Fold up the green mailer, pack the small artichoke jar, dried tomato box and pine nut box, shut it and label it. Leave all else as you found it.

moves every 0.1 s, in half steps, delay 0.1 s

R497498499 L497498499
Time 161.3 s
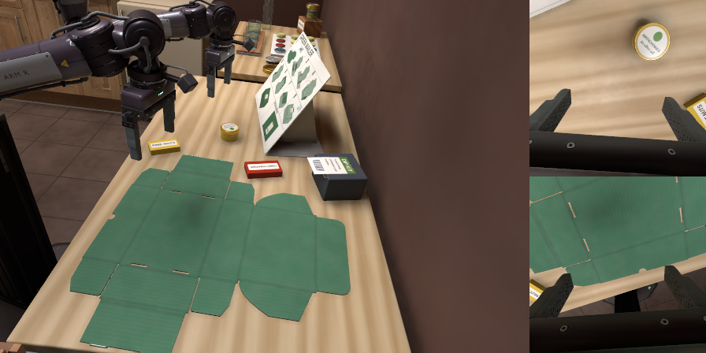C537 R453607409500600500468500405110e368578389 L476623519500600500468500405110e390581492

B502495506
B507484521
B514470539
B519460551
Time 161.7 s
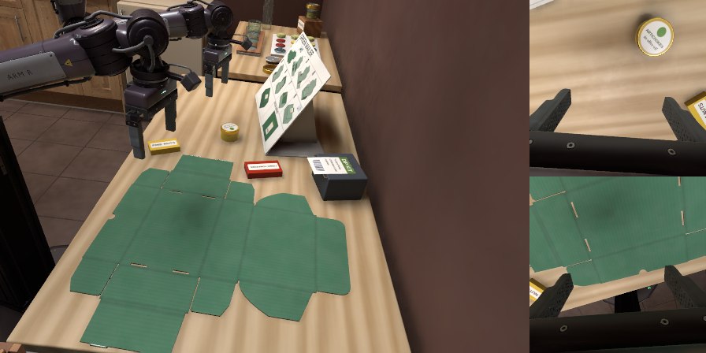C537 R454607410500600499472499404110e370578386 L472623521500600499472499404110e389581490

B520457554
B518461549
B513472536
B506488517
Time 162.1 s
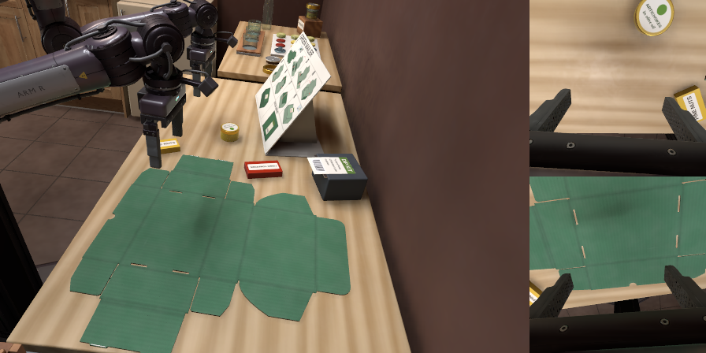C537 R461608405500600500487500401110e381578371 L462622517500600501487501401110e383581477

hold
hold
hold
hold
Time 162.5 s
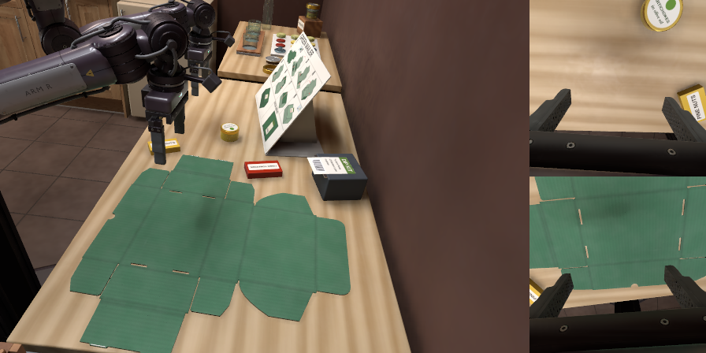C537 R462607408500600499489499401110e383578369 L460623520500600500489500401110e383581474

hold
hold
hold
hold
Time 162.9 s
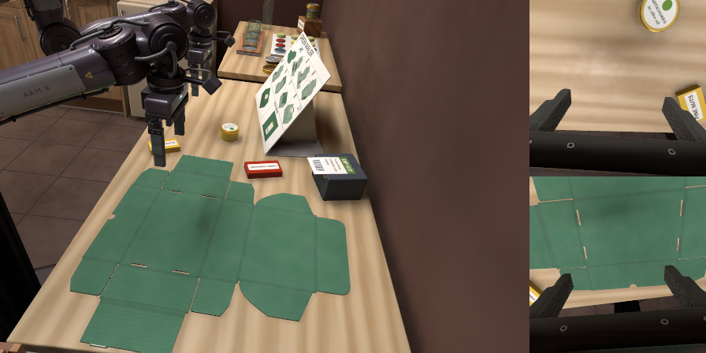C537 R462607406500600500489500401110e383578369 L461623518500600500489500401110e382581474

hold
hold
L500496496
L507494491501502497500
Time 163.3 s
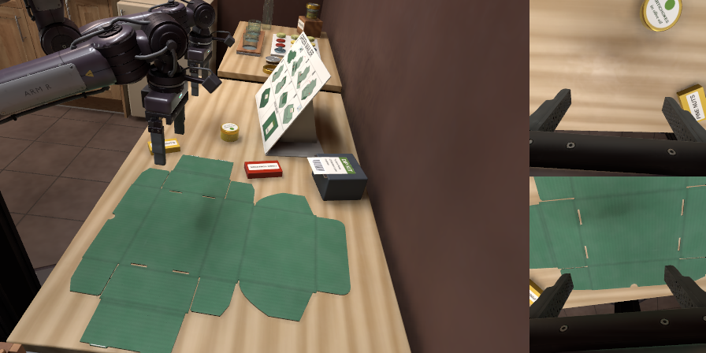C537 R462607407500600500489500401110e383578369 L461623519500600500489500401110e383581474

L518492485503504497500
L528488479502506495500
L540484475504508492500
L551478464505512490500
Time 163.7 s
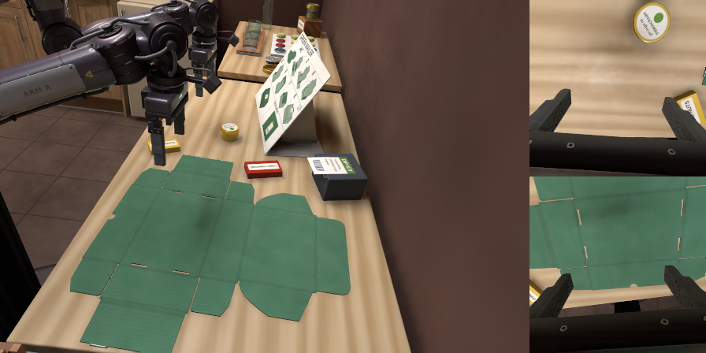C537 R462607407500600500489500401110e383578369 L466621516503600501485502401110e384581474

L560472454506514487500
L567468445507516485500
L574462434509518484500
L580456423508520482500
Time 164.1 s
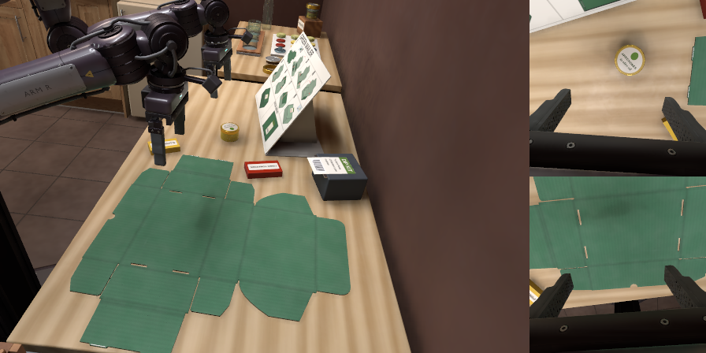C537 R462607407500600500489500401110e383578369 L480615505513599506475509404110e388581475

L582450412507522478500
L582444399506524476500
L580438387507528474500
L575434374507530472500
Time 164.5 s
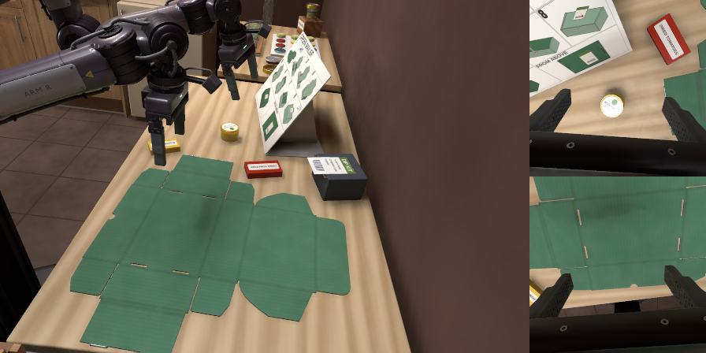C537 R462607407500600500489500401110e383578369 L499604484530595508460520410110e395579475

L565432360507530472500
L555430349505532473500e543484495
L541432342504538471500e545482496
L532436332506546470500
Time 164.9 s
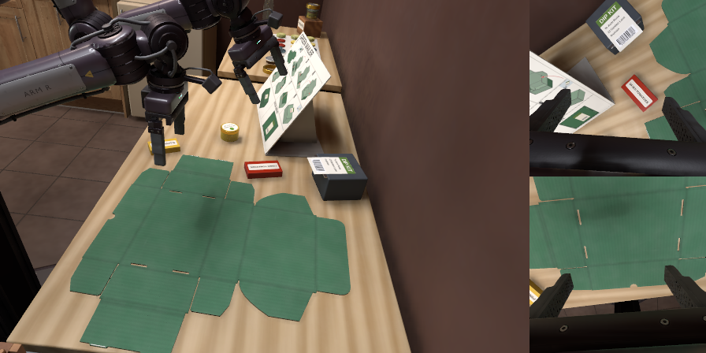C537 R462607407500600500489500401110e383578369 L513589453551586502446534423110e403576474

L524450329512558470500e553474504
L518472329523576470500e561464514
L504508345531592476500e566454522
L486544375535600485500e566446529
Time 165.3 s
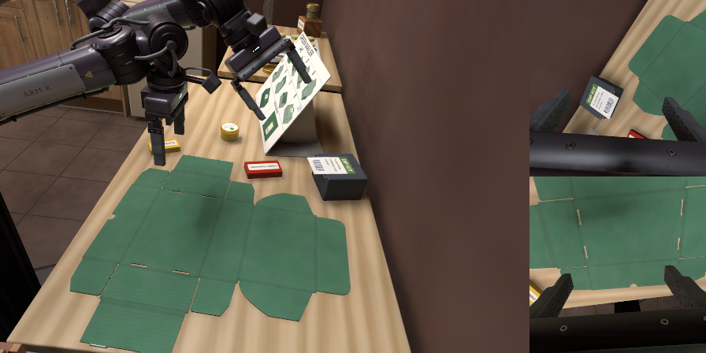C537 R462607407500600500489500401110e383578369 L519581415565574484426557463110e415570476

L462570414531592497500e565440531
L446574447518566513500e562436528
L445558473500528528500e554436518
L456534484489496534500e544444509
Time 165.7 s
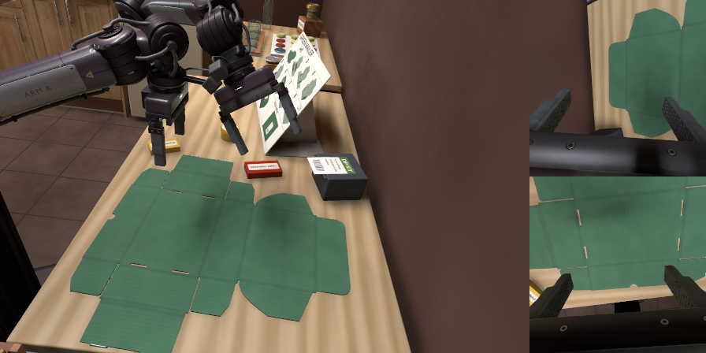C537 R462607407500600500489500401110e383578369 L511596398548580463420557519110e429558483

L464520488485478533500e536452504
L470518494487470533500e530456501
L473518502488466532500e528458500
L476518511491464533500e524458502
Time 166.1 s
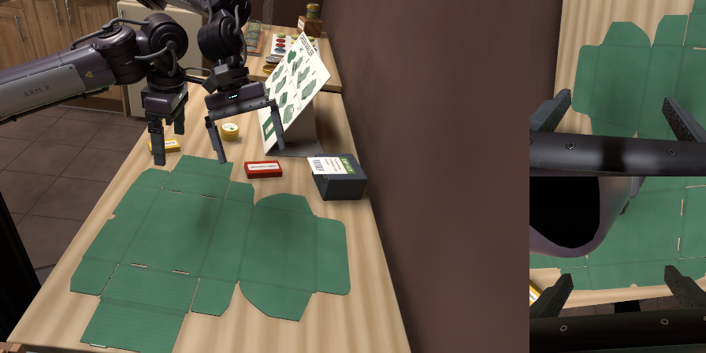C537 R462607407500600500489500401110e383578369 L503601396534586462407536499110e437547485

L478518521493462533500e522460501
L481516529497458531500e520460501
L481516535499456530500e519460499
L485514540500456530500e517460500
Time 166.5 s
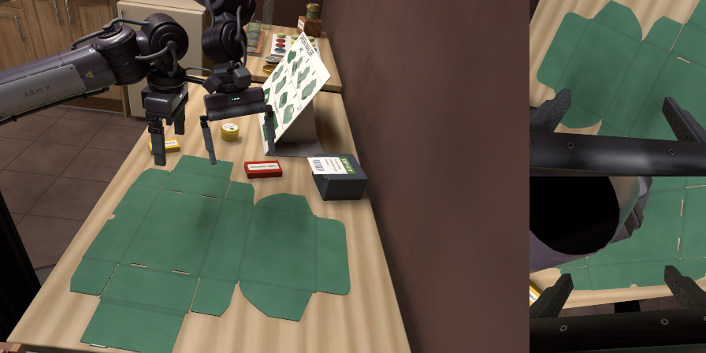C537 R462607407500600500489500401110e383578369 L499606402523591466406512468110e441538486

L487514545504456528500e515462499
L490510548505454526500e513464500
L493508550506454523500e512466498
L494506551506456521500e512466498
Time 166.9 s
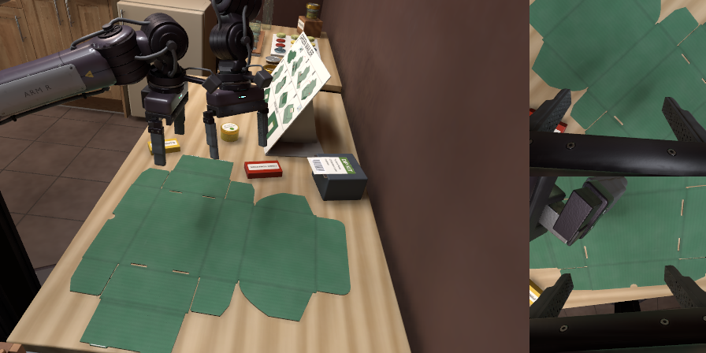C537 R462607407500600500489500401110e383578369 L497609412514596475422495438110e444530488

L493502550507456519500e507470502
L495500549508458516500e506472500
L497500548507460514500e507474497
L498496546507462512500e507474497
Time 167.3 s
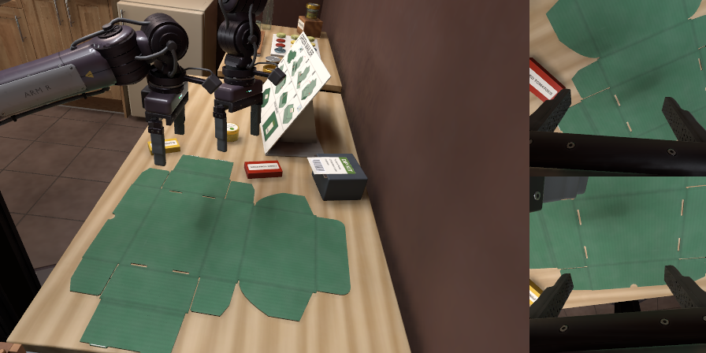C537 R462607407500600500489500401110e383578369 L497610424507598484448490415110e446523489

L496496542509464512500e503482497
L495496538508468510500e503484497
L495496532505474509500e503482497
L498494529505476507500e503484497
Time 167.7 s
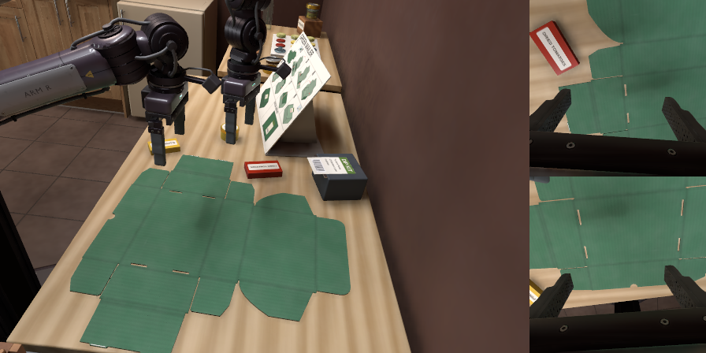C537 R462607407500600500489500401110e383578369 L496609433502599490473491404110e446518490

L498494522506480504500e502490495
L497494516505486502500e504494492
L498496511503490503500e500492494
L496498506501494502500
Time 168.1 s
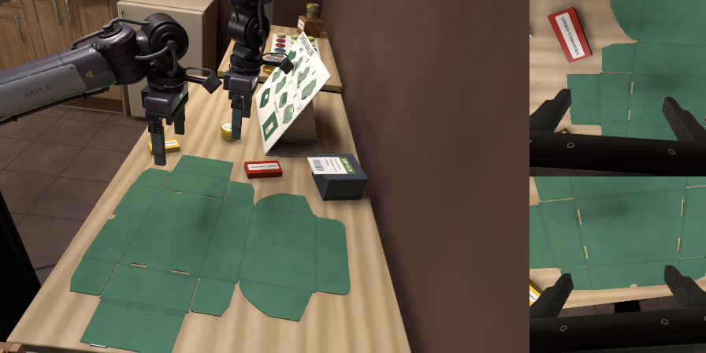C537 R462607407500600500489500401110e383578369 L497609438500600494486494401110e446515491

L496498501
hold
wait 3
L497498497
L494496496
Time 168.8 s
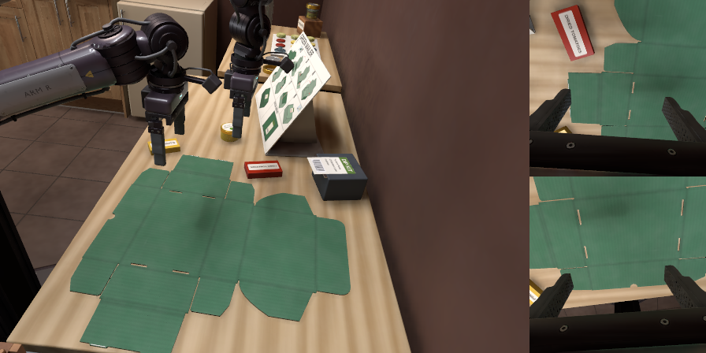C537 R462607407500600500489500401110e383578369 L497609439499600494488493401110e446514491

L494496496
hold
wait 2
R504498499499498496500
R516496498496496489500
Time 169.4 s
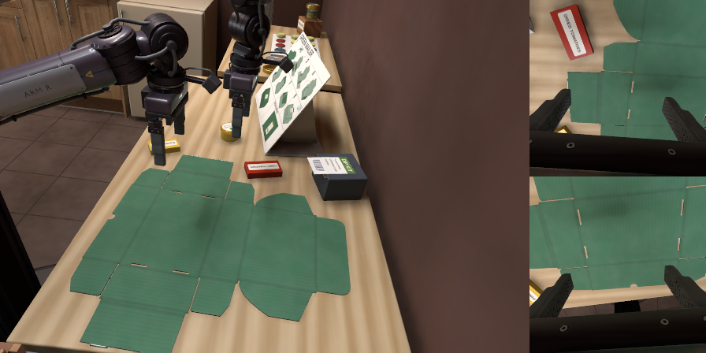C537 R462607407500600500489500401110e383578369 L496608438499600494488493401110e446514491

R533494498491494482500
R549492499488490474500
R560490501486486467500e541488466
R566490505483482461500e548484457
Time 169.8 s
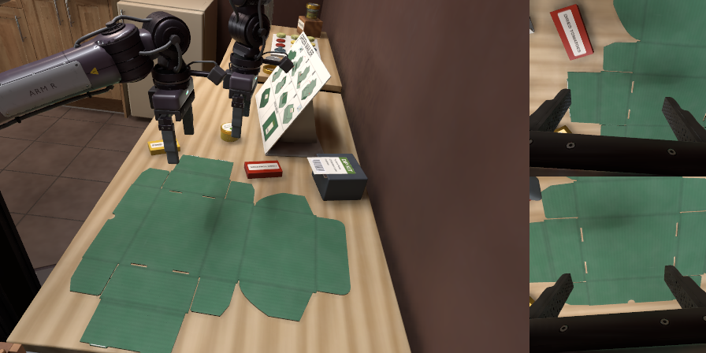C537 R469606407513599494494495400110e388577364 L496608438499600494488493401110e446514491

R570492506485478459500e554476446
R568498500485474461500e557468436
R564508495489470464500e560458431
R558518489493468470500e562448430
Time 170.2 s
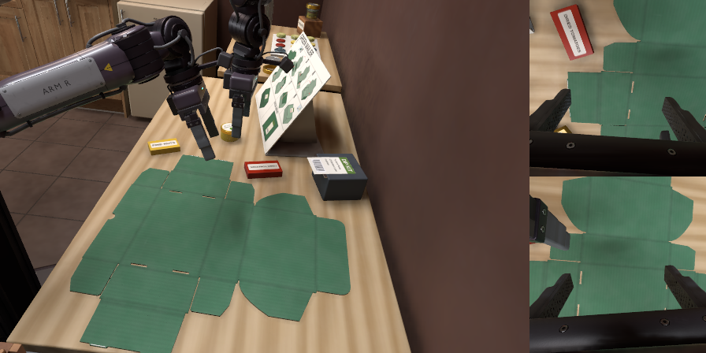C537 R485605408543589486507482402110e399572352 L496608438499600493488493401110e446514491

R547526483499470481500e559440435
R537528480506474493500e554436444
R528526477512478504500e551434453
R516524468516484513500e546430457 L496498500
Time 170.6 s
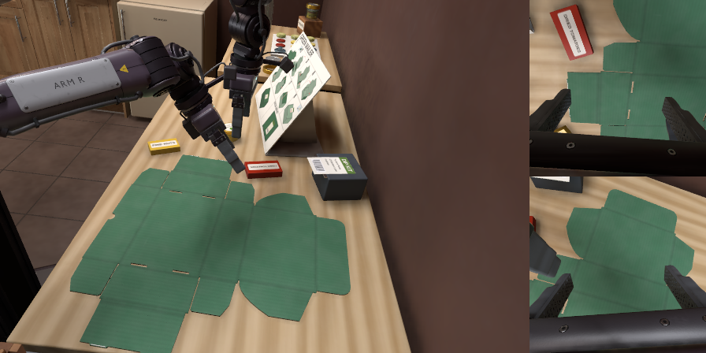C537 R497611405559581496525478406110e412559337 L496608438499600494488493401110e446514491

R503524450514492520500e539430462
R493520430512500527500e534428464
R486512411510508533500e529428468
R480502401507516536500e524430472
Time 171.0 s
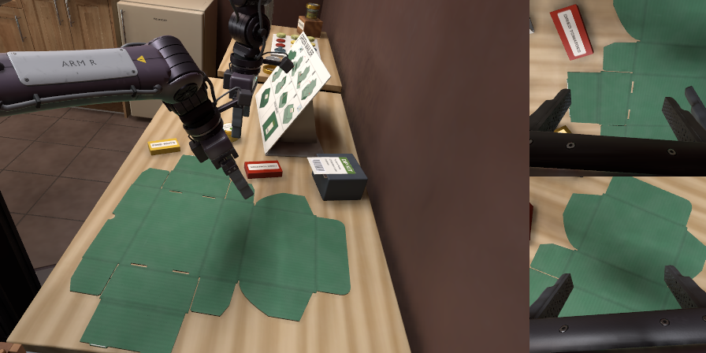C537 R499617394546588508533492406110e420544327 L496608438499600494488493401110e446514491

R474494396505524537500e519434476
R471486398504528535500e513440478
R469478405504530533500e508446482
R469474416502530529500e505450485
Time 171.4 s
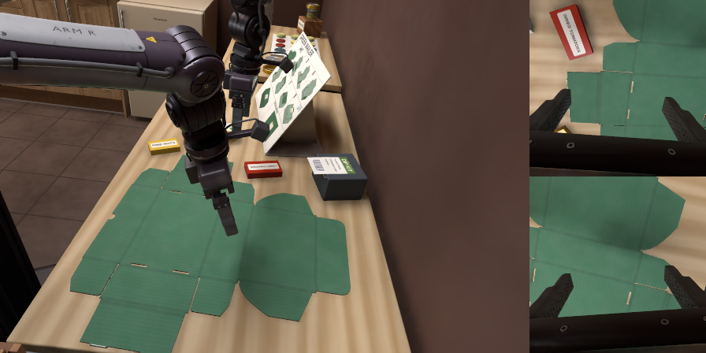C537 R494616372523597507517503402110e423529319 L496608438499600494488494401110e446514491

R470472430503528525500e505460490
R475474443501524521500e505470496
R481478460499518515500e505478502
R486484475499514509500e506486504
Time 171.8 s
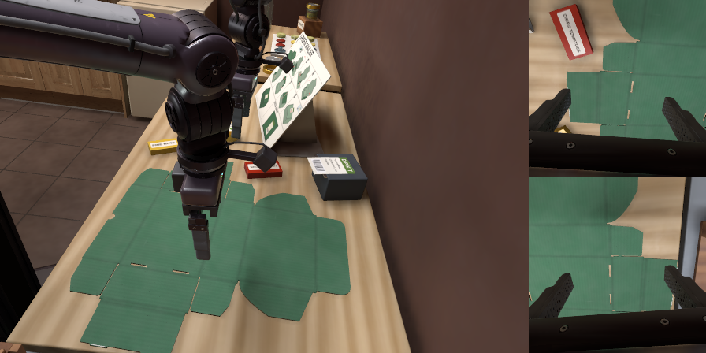C537 R488610355505600506495507400110e423520315 L496608438499600494488494401110e446514491

R491492488
R495496498501502502500
hold
hold
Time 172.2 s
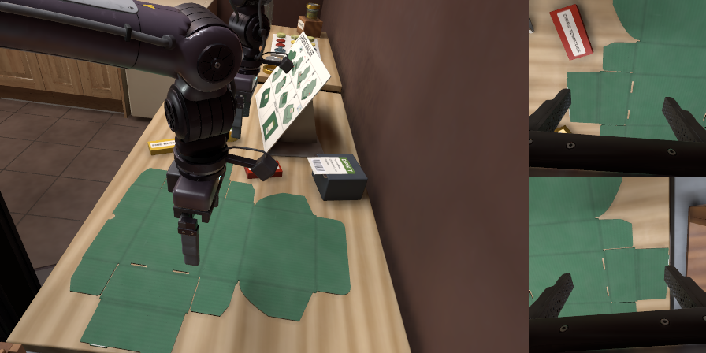C537 R486608351501600506488506401110e423518314 L496608438499600494488494401110e446514491

hold
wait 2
R494498502
hold
R496498500
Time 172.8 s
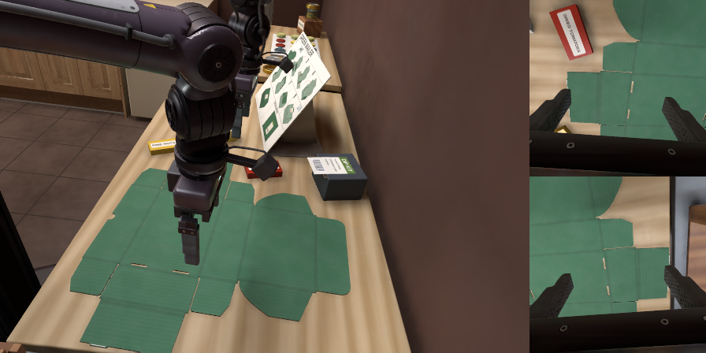C537 R486608352501600506488506401110e423518314 L496608438499600494488494401110e446514491

hold
hold
R496502501 L496502501
R496514501e505516509 L496514501e503520490
R498530501e506530511 L496532501e505536490
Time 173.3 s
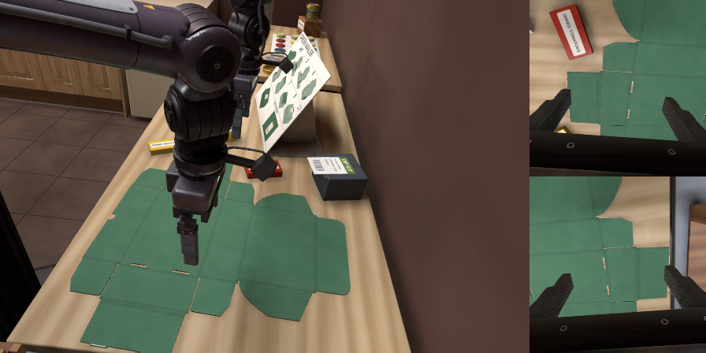C537 R486609352501600506488506401110e423518314 L496609438499600494488494401110e446514491

R498542501e506542511 L498544501e504542488
R498540501e505540509 L500540500e504540488
R498534501e505536507 L498534501e503538490
R496530501e505536507 L496530500e502536493
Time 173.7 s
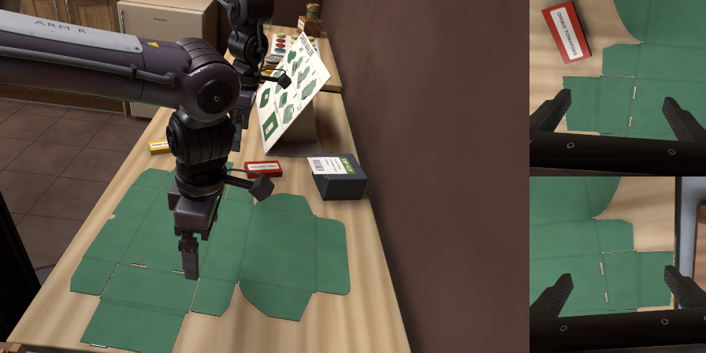C537 R486618352500600506488506401110e423526314 L496618438499600494488494401110e446522491

R496520500e504532505 L494520502e502530495
L496506501e502518495
Le502506493
hold
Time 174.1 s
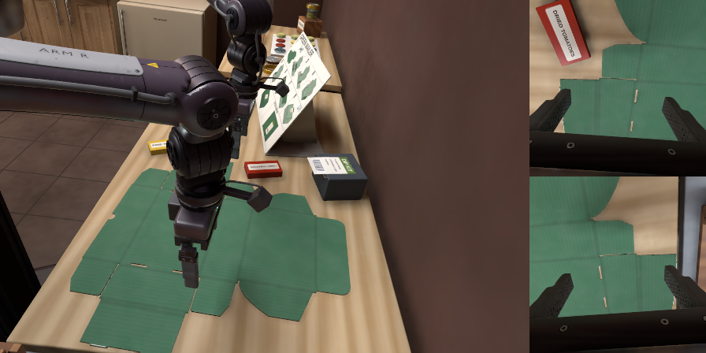C537 R486622351501600506488506401110e423532314 L496622438499600494488494401110e446528492

hold
hold
R498522501500498500491 L498520501500500500491
R499546503500498500476 L498544501500498500476
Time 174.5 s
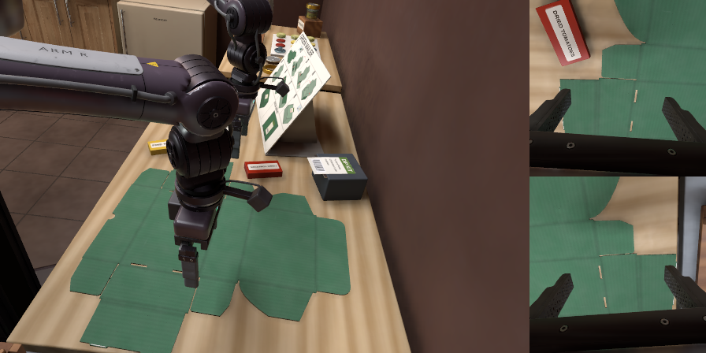C537 R486622351501600506488506401110e423532314 L496622438499600493488493401110e446528491

R501564502 L499564503
R502572499500500500462 L501574502502500499462
R500576500 L501578502
R500576500499500498464 L500576500499500498460
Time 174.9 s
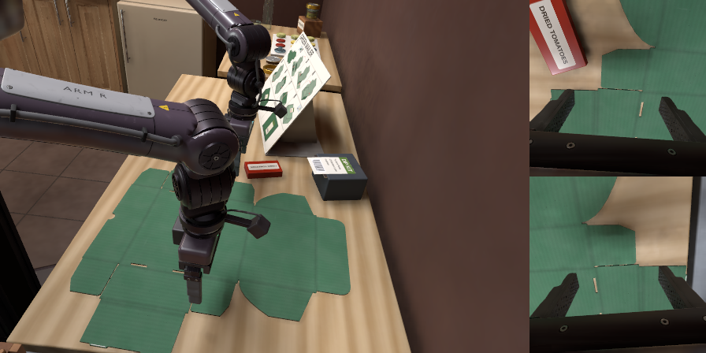C537 R487637351500600506489506401089e424538318 L497637438499600495489494401094e446535487

R498572501e513532540 L498572501499500498473
R499564503 L497564503
R500546500 L497548503
R496532500 L498532501500498500500
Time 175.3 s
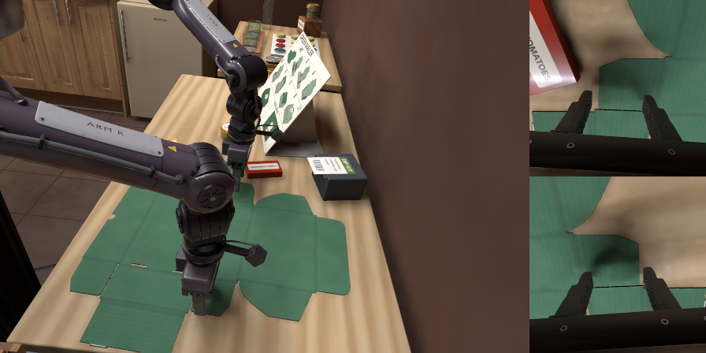C537 R487653352500600506489506401060e425545325 L497653438499600494489494401060e445544481

R498514501 L497514499
hold
hold
R497504510 L495504491
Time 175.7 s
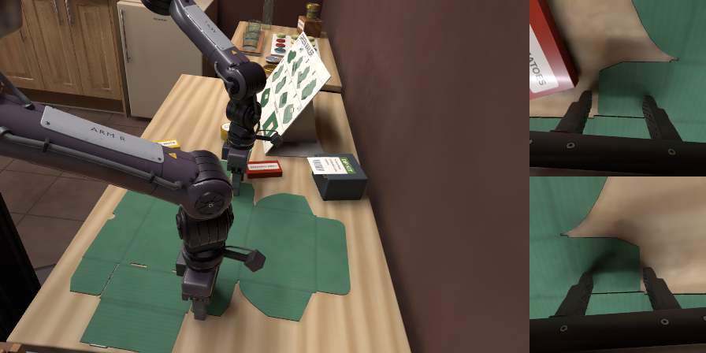C537 R487655351501600505489505401060e426547328 L497655438500600495489495401060e445547477

R498502518 L494502483e503498484
R499502520 L493500481
R497500516
R497496516 L494496496
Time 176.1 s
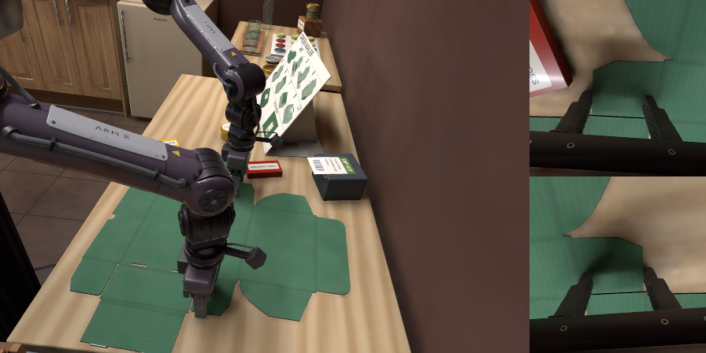C537 R487655353500600504489504401061e426548329 L497655437500600496490496401061e445546476

R499492520 L496490501
R499486526 L498484505
R498478529 L498480505
R497470527 L496472500
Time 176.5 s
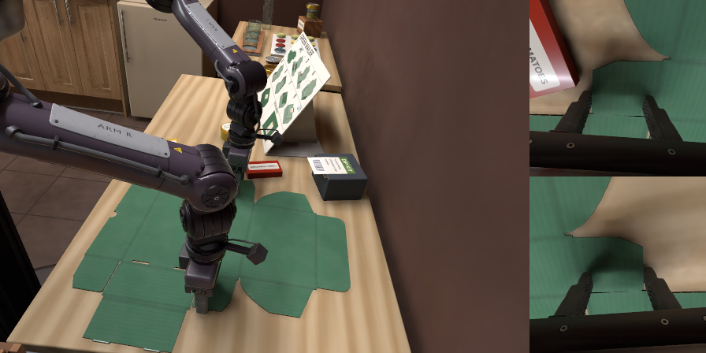C537 R488654355500600505489505401061e426547329 L497654439499600496490496401061e446545478

R499464526 L495464491
R500460530 L493458481
R501456536 L493456470
R502454546510498498500 L491456459490502502500
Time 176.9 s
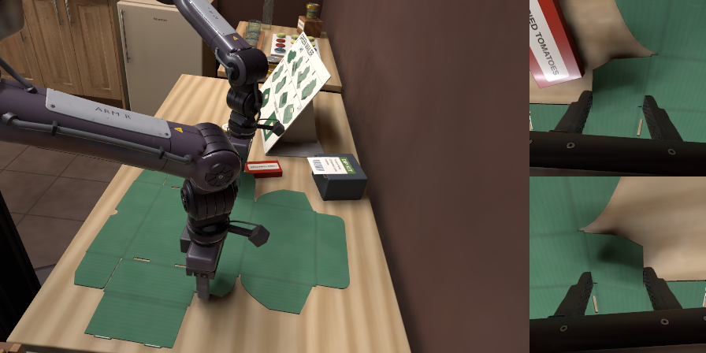C537 R488646358501600504488504401061e427544327 L497646438500600496490496401061e446541482

R503458554516498498495 L489458448484502502495
R505466564521498499500 L490464440480500503500
R505476571523498498489 L488476434478500504488
R505496571525498497500e504506511 L489496431477502502500
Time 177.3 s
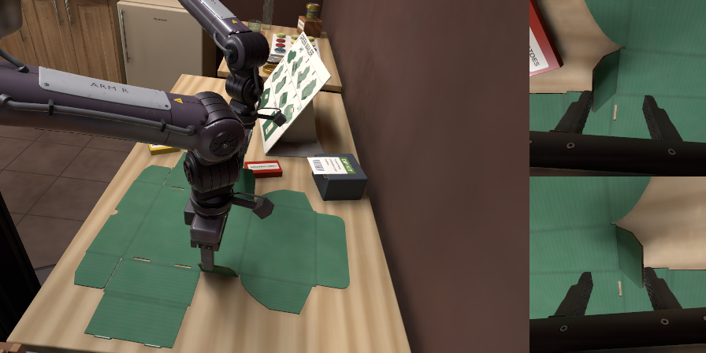C537 R489636368502599513489513401061e428541326 L496636429499599487490487401055e447538483

R505516564523500498487 L489516436477502502493
R502536552521500499500 L491536448478500504500
R502548540521500499500 L492548460478500504500
R501556525521500499497 L494558477482500503500
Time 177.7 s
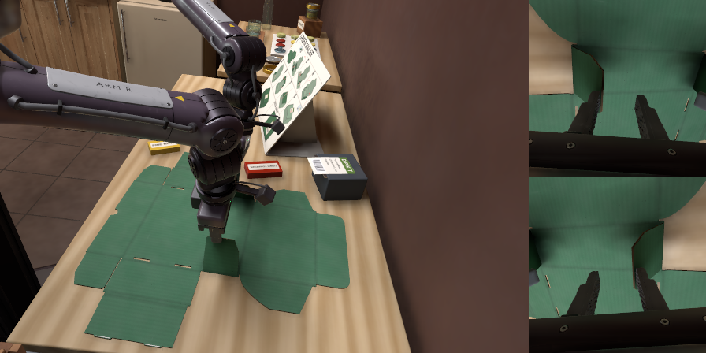C537 R490639381503596528489528405043e428543329 L494639416497596472490472405043e446541481

R502538527520500497500 L495540474481500501500
R495532515514500497500 L491532486487500500500
R492526507507500497500 L492524495492500501497
R495520504 L495518498e499508479
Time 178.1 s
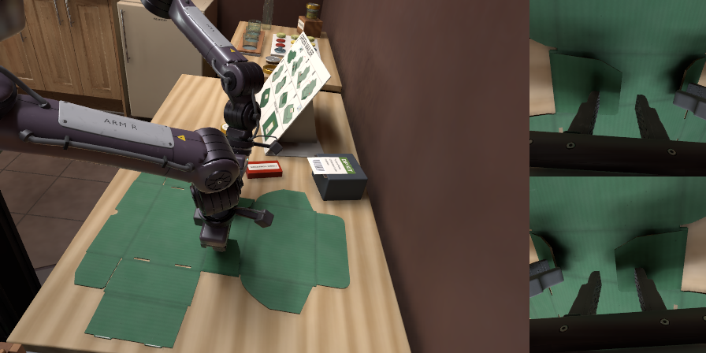C537 R491649386504592539490540409040e426550331 L494649411495592461490461409043e444549479

R497514503 L497514499e499502481
L497508499
R498502501500500500503 L498502501
R496482495496500501500 L497480503502500499503
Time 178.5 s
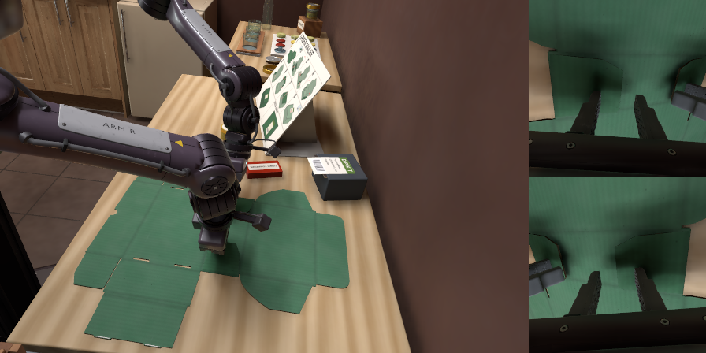C537 R491650386505592540490540409040e426552333 L494651411495592460490460409039e444549477

R496456489492500501507 L497454510508500499508
R495422481487500500500 L499422520514500497500
R489404470484500502505e508444469 L496404529518500497512
R471414451482500503500 L484414555519500499500
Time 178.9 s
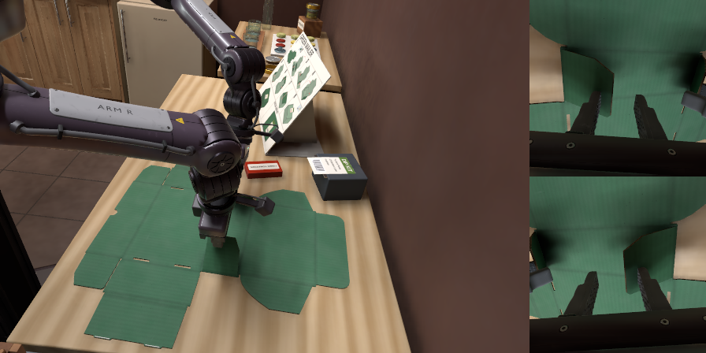C537 R491639382504594533490533406052e426547328 L494639414497595468490468406047e445544482

R455438431480500503500 L472438579519500499500e495454555
R443470415482500503500 L463470597516500498500e485470568
R436496409486500503504 L458496605515500499505e475482571
R431508406488500502500 L454508607513500500500
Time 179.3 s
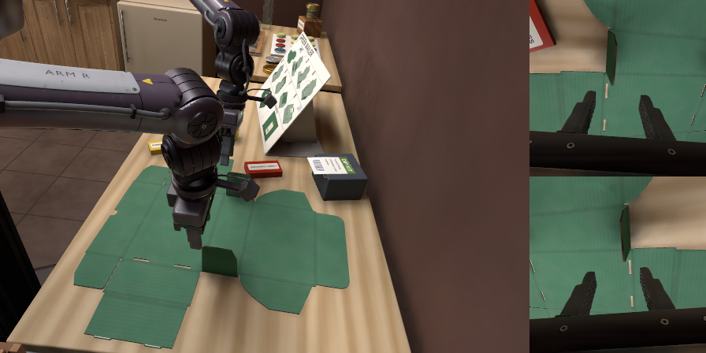C537 R481628366502598519489519402056e422538315 L488628433498598481490480402057e444534496

R431508406488500502503 L454508605513502500500
R432510408488500502500 L452510605513500500500
R433518412490500502500 L455518602513500500503
R444544429490498502500e462502472 L463546584510500498500
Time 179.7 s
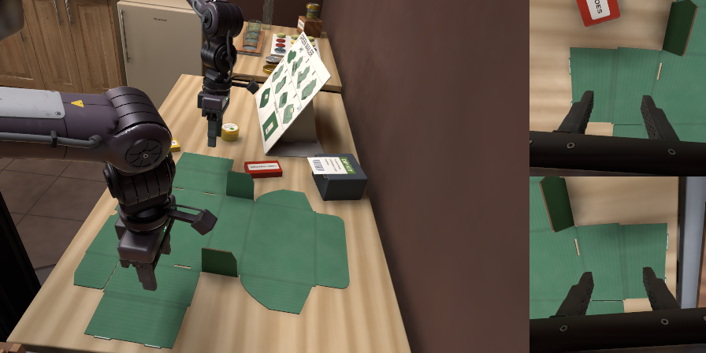C537 R466630346501599510489510401059e409536301 L478630456499599490489490401060e435532513

R460574449492500501500e482514492 L473574559506500500500
R482590475 L485590529
R495590493 L498590505e513536472
R499570503 L499570498
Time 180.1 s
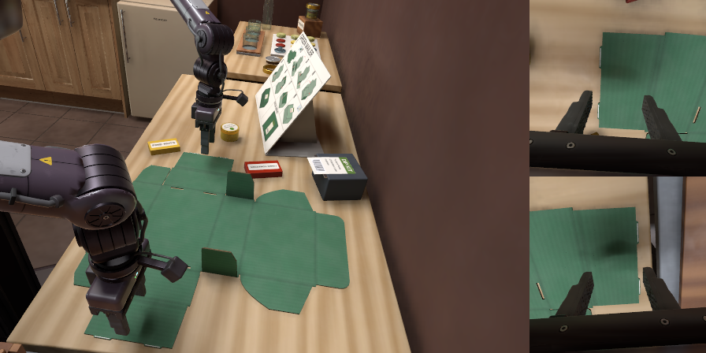C537 R459647336500600506489506401059e403540297 L474647467499600494489494401060e430537517

R499544503 L497542499
R496520501 L496520500
hold
hold
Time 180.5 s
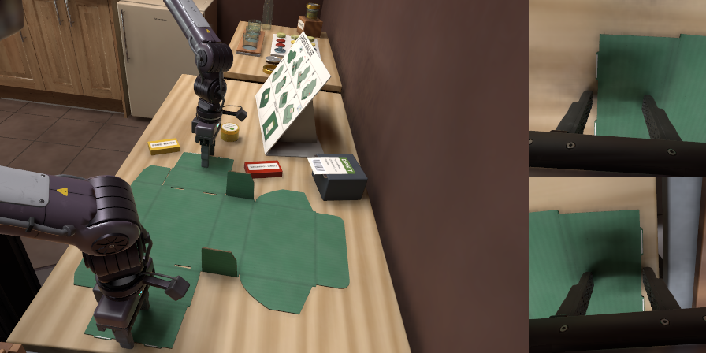C537 R459655337501600506489506401059e405545301 L474655466499600494489494401059e432541513

R495502510 L497502491
R496502518 L494502483500500500500
L496500482
R499498513 L496498489
